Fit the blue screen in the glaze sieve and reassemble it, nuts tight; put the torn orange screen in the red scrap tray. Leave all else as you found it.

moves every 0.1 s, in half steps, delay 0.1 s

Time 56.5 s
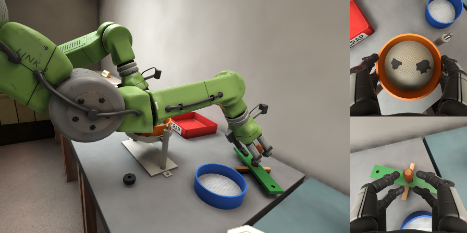C520 R567570373558578523537499407035t519474646i518525647m482520645r482480645e466525316 L484557387543590499495501400126t519573646i518431647m482431647r482573645e384525380

R497498500m500504501r500497501
R493494498 L497494500
R489490496r500499500 L497486500
R478482492r500499500 L500472500
R469476487 L503460503498498501500
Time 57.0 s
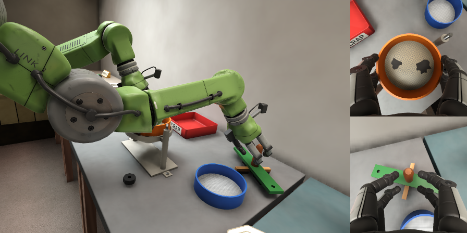C520 R567569373558578523537499407037t519473646i518527647m482527647r482474647e465525316 L483556387543590498495500400126t519573646i518431647m482431647r482573645e384525380

R465474482 L511454517500490503500
R466478481500498503500t500497500i500502500m500503500r500497500 L522460533498480504500
R470486483498498504500t500491500i500508500m500508500r500492500 L540472555498464507500
R476494483497498505500t500486500i500513500m500514500r500486500 L555486574498452507500
R476502483497498505500t500484500i500517500m500517500r500483500 L563500586499444508500
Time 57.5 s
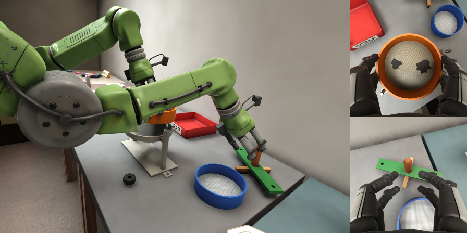C520 R558564369557579523538500408043t519470647i518529647m482529647r482471647e459526312 L488547394540592503510499400126t519573646i518431647m482431647r482573645e394522382

R478502482498498504500t500483500i500519500m500518500r500482500 L566512593501438507500i500531504m500530505
R476502481498498504500t500482500i500519500m500519500r500481500 L566522593503436503500
R476502481497498505500t500482500i500519500m500519500r500481500 L565528592504436499500
R478500482497498505500t500482500i500518500m500519500r500481500 L565532592506436498500
R478500482497498505500t500485500i500518499m500518499r500482499 L565532592508438494500
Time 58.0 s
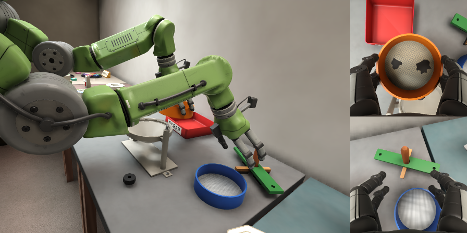C520 R552565364552582522540499408103t519440647i518559647m482559647r482441647e454526309 L508552420527593524565501424126t519573646i518431647m482431647r482573645e422516389

R478502482498498507500t500491500 L559530581509444492500
R478502482499496506500t500494500 L549526569508452491500
R478500482498496504500 L534518547506466492500
R475502482497498505500 L520510528505480493500
R475502482497498505500 L506504511
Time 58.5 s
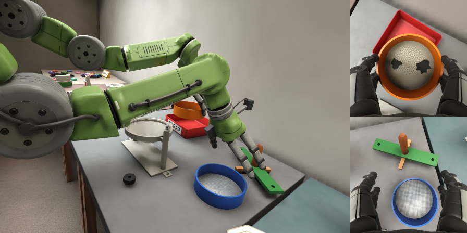C520 R547566360548585522543499410126t519426647i518574646m482574646r482426646e451527306 L521558438518591538590501455126t519573646i518431647m482431647r482573645e435511394

R476500481498498504500 L500500503502498499500
R478500482498498504500 L497498500
R479502484497496505500
R478502482497496505500
R478502482498498504500
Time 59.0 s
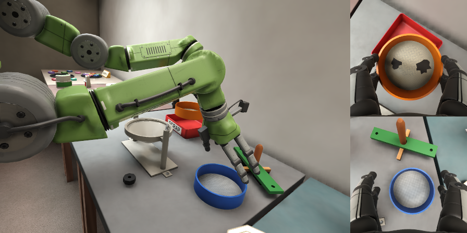C520 R541566355544587521545499411126t519426647i518574646m482574646r482426646e448527304 L522559439517590540591500459126t519573646i518431647m482431647r482573645e436510394

R478502482498498504500 Lm501529505r501463506
R478502482497498505500
R479500484497498505500
R481500487498498504500
R487500490500498503500
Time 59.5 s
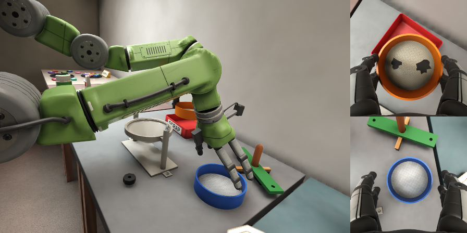C520 R536567350540589520547499412126t519426647i518574646m482574646r482426646e444526302 L522559439517590540591500459126t519573646i518431647m482431647r482573645e436510394

R491500495
hold
hold
R497500500
hold
hold
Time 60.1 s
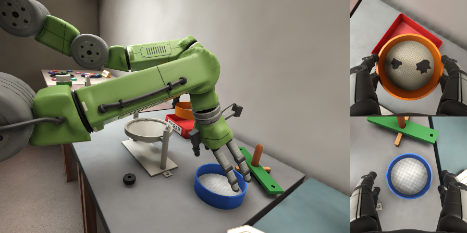C520 R534568349538590521547500412126t519426647i518574646m482574646r482426646e443526301 L522559439517590540591500459126t519573646i518431647m482431647r482573645e436510394

hold
L497500503
hold
L497498500
hold
Rt500499499i500501500m500501500r500499500 Lt499485504i501531504m501528505r501462506
Rt500491495i500509496m500509496r500491496
Rt500482488i500519490m500519490r500481490
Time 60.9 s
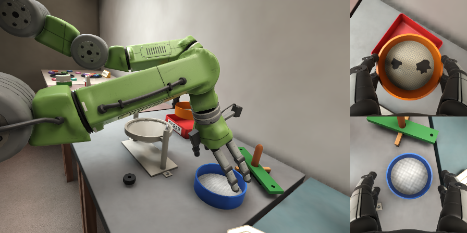C520 R534568349538590521547500412126t519426647i518575646m482575646r482425646e443526301 L522559439517590540591500459126t519573646i518431647m482431647r482573645e436510394

Rt500477484i500524485m500524485r500476485
Rt500482485i500520486m500520486r500480486
hold
hold
Ri500502498m500502498r500498498
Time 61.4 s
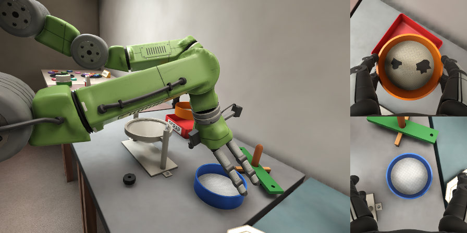C520 R534568349538590521547500412126t519400628i518600631m482600631r482400631e443526301 L522559439517590540591500459126t518573646i518431647m482431647r482573646e436510394

hold
R500502500t500506505i500494503m500494503r500506503 L498500501i501530505m501527505r501462506
R504508502t500511510i500488508m500488508r500512508 L499504508
R511522504t500512510i500488508m500487508r500513508 L502512519t499486504i501529505m501527505r501463506
R515540506t500501501i500498501m500498501r500502501 L507522531
R512550505t500505502i500491504m500491504r500509504 L509532539500498500500
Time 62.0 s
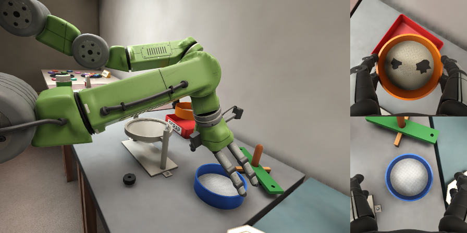C520 R535570350538590521547500412126t519409636i518593635m482592635r482408635e444527301 L522560441517590540591500459126t518573646i518431647m482430647r482573646e437510395

R508548504t500504503i500499500m500496503r500504503 L510540544
R504538502t500504503i500497502 L509548536i501529505m501526505r501464506
R498522501t500499499i500499501m500500501r500500501 L505552525500500497500
R497508500t500505502i500489506m500490504r500510504 L500552513
Rt500501501i500498501m500497502r500503502 L498544504
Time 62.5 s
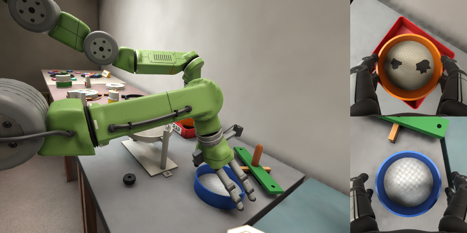C520 R538581351538590520547500412126t519412637i518588638m482587639r482413639e445529302 L525573451517590540592500460126t518573646i518430647m482430647r482572646e442507401

Rt500507505i500495504m500493505r500507505 L497532500
Rt500508506i500493505m500493505r500507505 L496518498
Rt500510506i500490506m500489505r500511505 L497506500t500493502i500515503m500513503r500482505
Rt500509504i500488504m500487503r500513503 Lt500501500i500500501m500500501r500500501
Rt500508502i500489502m500489501r500511501 Li500499500m500499500r500501500
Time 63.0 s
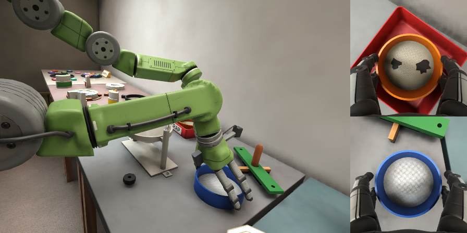C520 R538581351538590521547500412126t519422644i518578644m482576645r482424645e445529302 L525580451517590540592500460126t518573646i518430647m482430647r482573646e443507401

Rt500506501i500490501m500499501r500501501 L497498500500498500500t500501500i500499500m500499500r500501500
Rt500499500i500493503m500492503r500509503 Lt500502500i500499500m500499500r500501500
Rt500504502i500483506m500480506r500521506 L499498498500500500500t500503500i500498500m500498500r500502500
Rt500512504i500472506m500469505r500533506 Lt500507496i500491496m500491495r500508496
Rt500515504i500470505m500468504r500535505 Lt500506496i500491495m500491495
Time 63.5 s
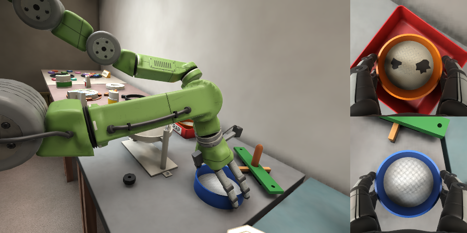C520 R538581351538590521547500412126t519426646i518571646m482571646r482427645e445529302 L525580451517590540592500461126t518577646i518427647m482426647r482576645e443507401

R497500500m500470504r500536505 Lr500505497
Rt499515504r500535505
Rr500535506 Li500498499
hold
L497496500
R497494500 L497490500
